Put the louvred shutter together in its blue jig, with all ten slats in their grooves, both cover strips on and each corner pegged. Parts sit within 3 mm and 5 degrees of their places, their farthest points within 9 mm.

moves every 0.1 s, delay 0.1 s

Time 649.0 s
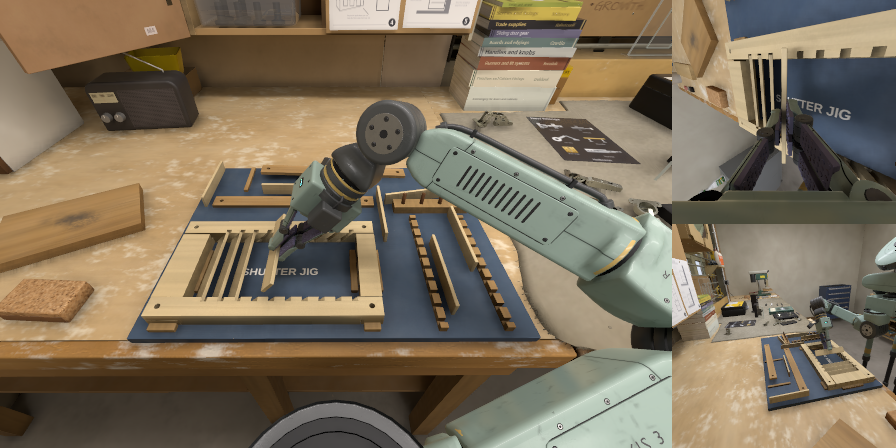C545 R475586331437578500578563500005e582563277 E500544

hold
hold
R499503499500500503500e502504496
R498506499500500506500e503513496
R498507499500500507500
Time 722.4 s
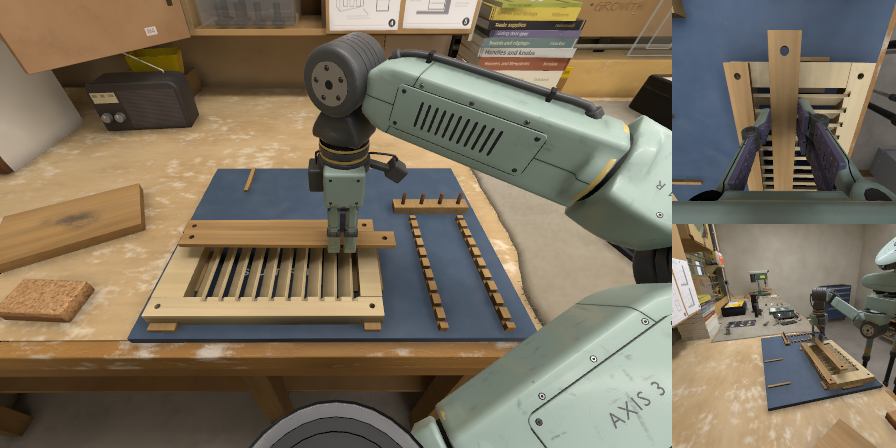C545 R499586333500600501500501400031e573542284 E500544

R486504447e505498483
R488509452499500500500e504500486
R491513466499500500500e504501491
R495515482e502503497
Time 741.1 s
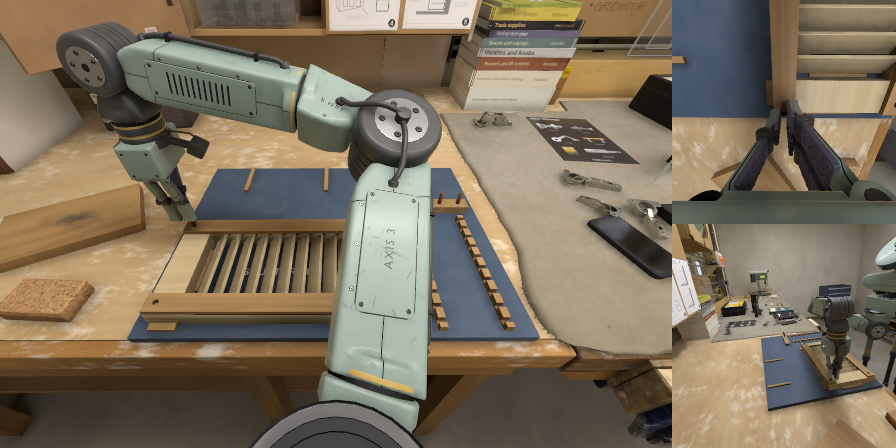C545 R428586351500600500500500400007e513543331 E500544

hold
R500503501
R500501501500500500510
R500500500500500500509
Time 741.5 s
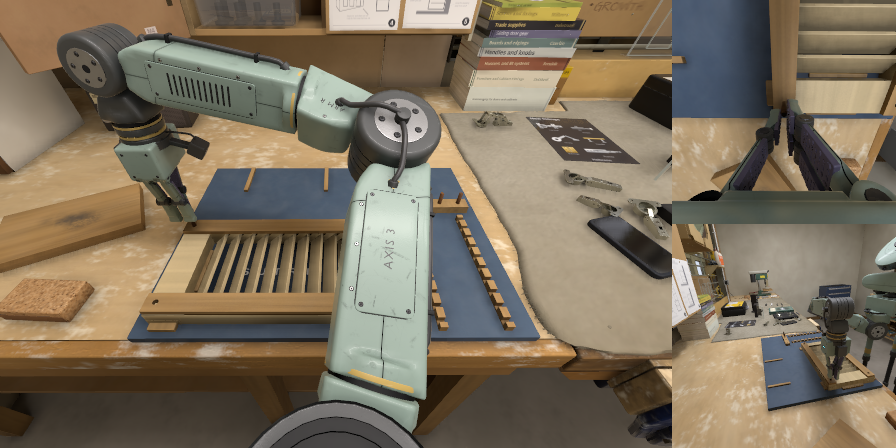C545 R428586351501600500500500400007e514543331 E500544

hold
R500500500
R500499500
R500493500e499494498
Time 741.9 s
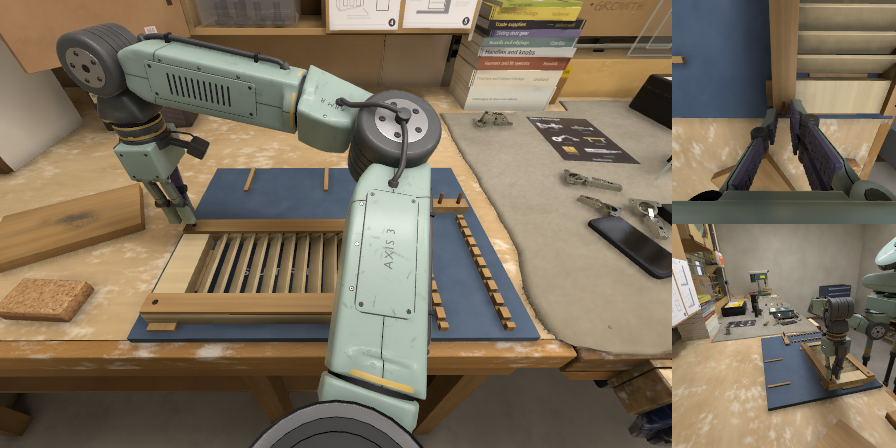C545 R428586351500600500500500400016e514543331 E500544

R501487500500500500484e499492497
R504488498e502493497
R506493497e505496497
R505496497
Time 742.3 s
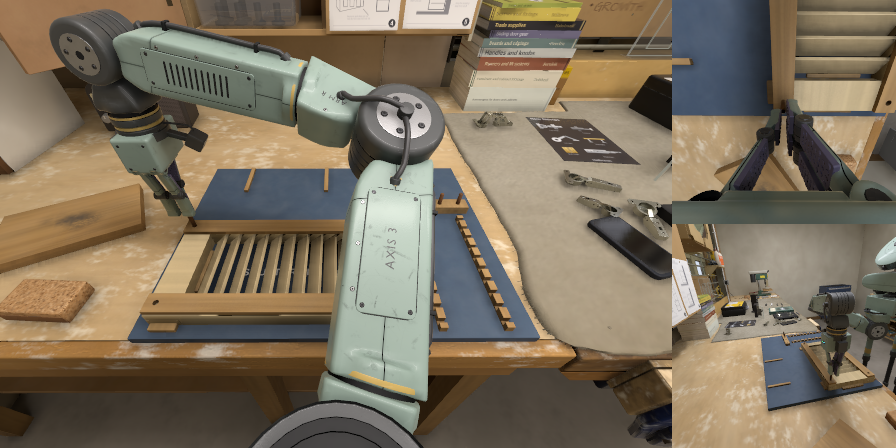C545 R429582350501600500500500400002e514541330 E500544

hold
R500502500
R500506500
R500509500
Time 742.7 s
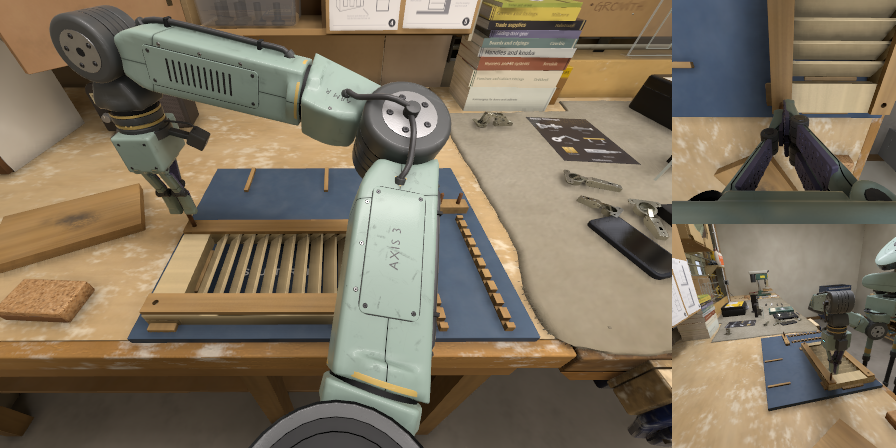C545 R429582350500600500500500400000e515540329 E500544

R500511500
R500512500
R500515500
R500514501
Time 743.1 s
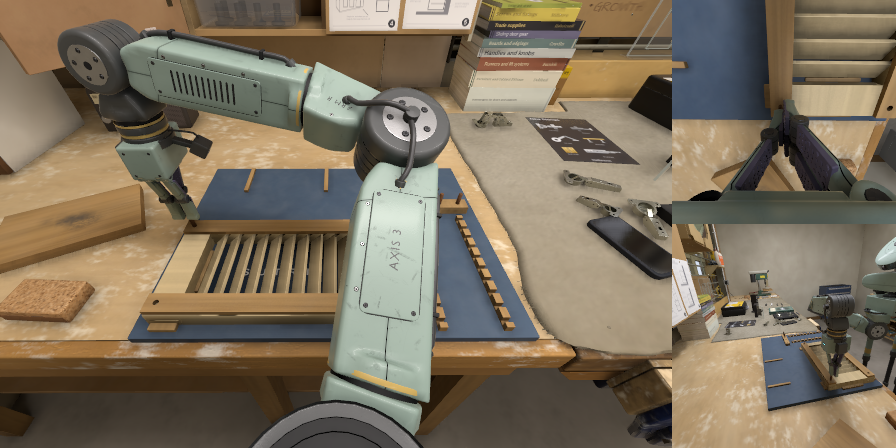C545 R429585350500600501500501400000e515542330 E500544

R500512501
hold
hold
hold
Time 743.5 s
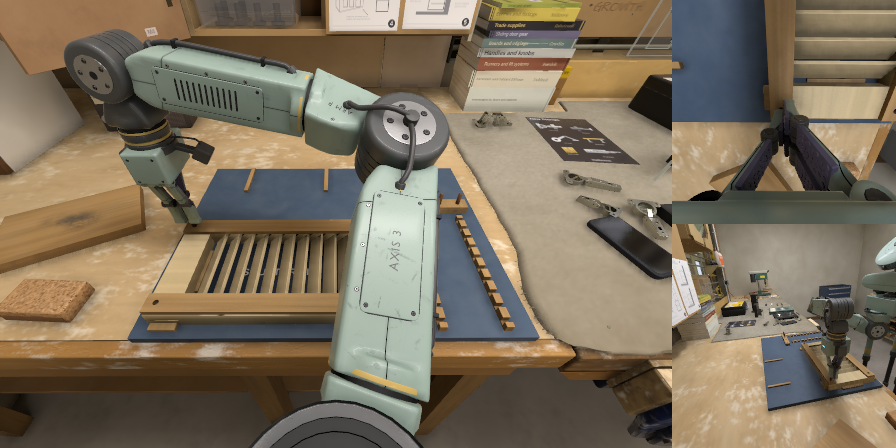C545 R429587350500600501500501400000e516543331 E500544

hold
R500511501
R500514501
R500517501e502504501
R500514500
R500512500
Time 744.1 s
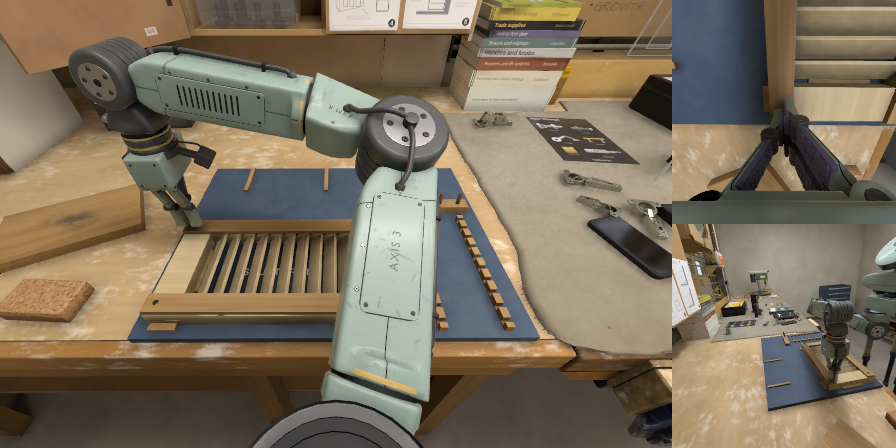C545 R429589350500600501500501400000e516544331 E500544

hold
hold
R501504500
R504499501
R518497504
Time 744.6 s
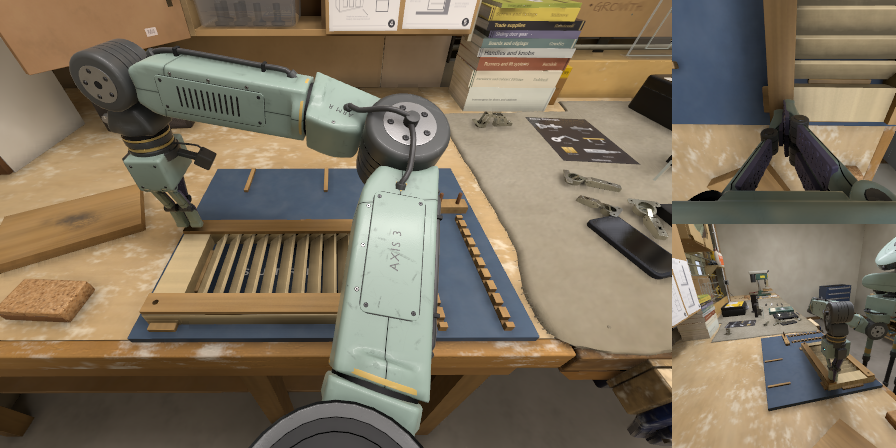C545 R429590350500600501500501400000e516544331 E500544

R535496507499500500516e530500492
R547497509e540501488
R552499510e543504485
R554500510e542507484
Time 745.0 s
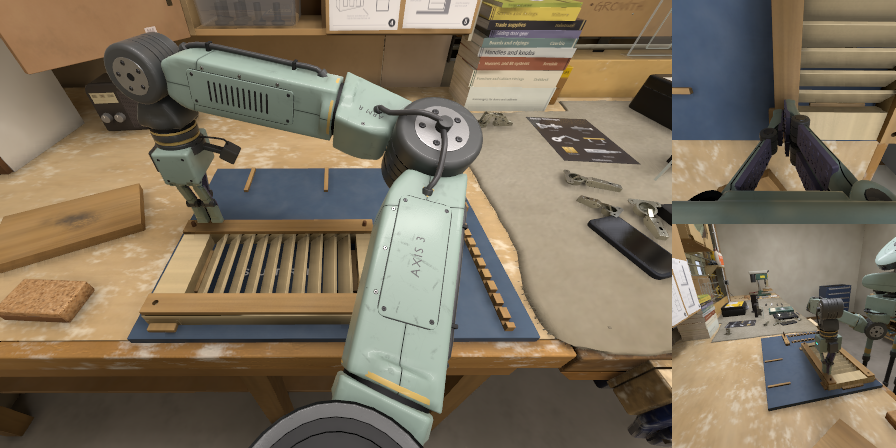C545 R441588352500600500500500400003e527544328 E500544

R554499510e541507482
R553499510e538507481
R553500510e536508479
R553500510e533507478
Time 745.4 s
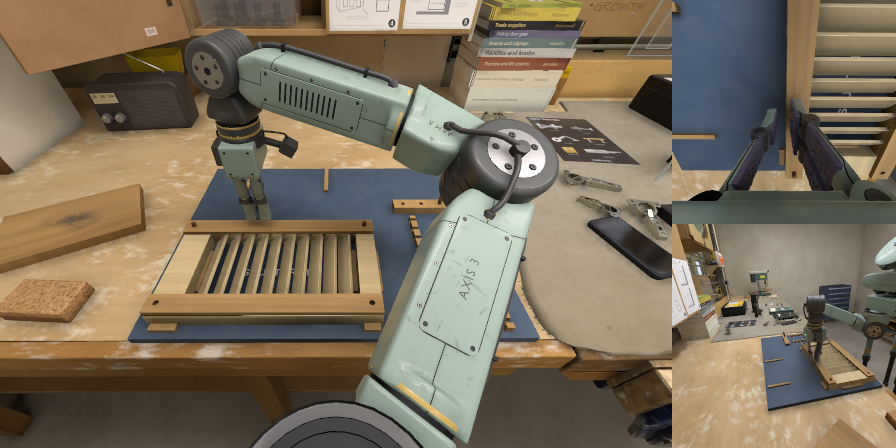C545 R464588356500600500501500400016e544547320 E500544

R554499510
R553499510
R552500510e526506477
R553500510e523492471
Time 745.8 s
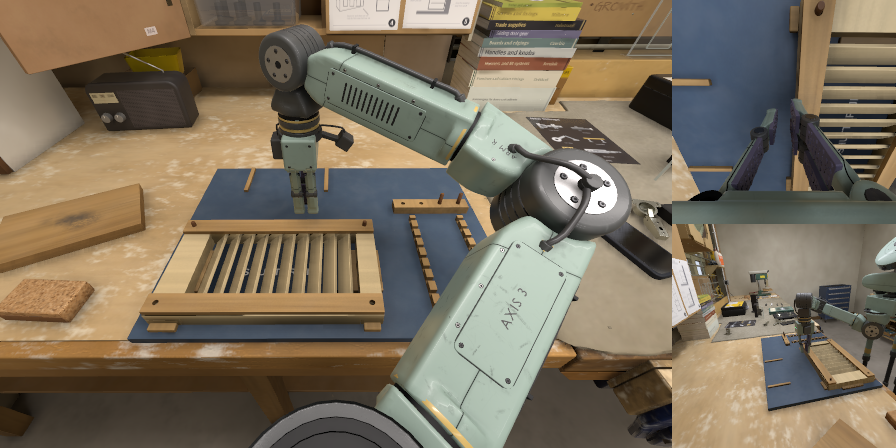C545 R486588360500600500501500400016e557551311 E500544

R555499510e522492470
R554499510e519498475
R553500511e517505480
R554500511e515507482
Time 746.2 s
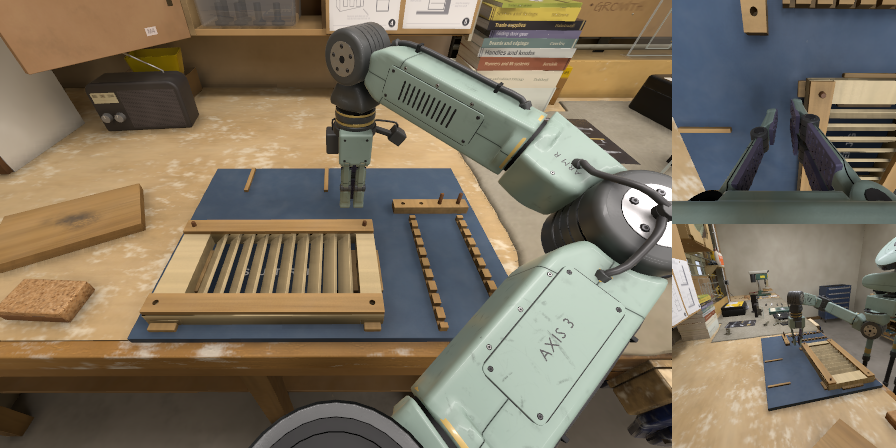C545 R508588365500600500501500400016e567550300 E500544

R554500510e513504482
R553500510e509492480
R554499510e506490483
R552499510e506497486
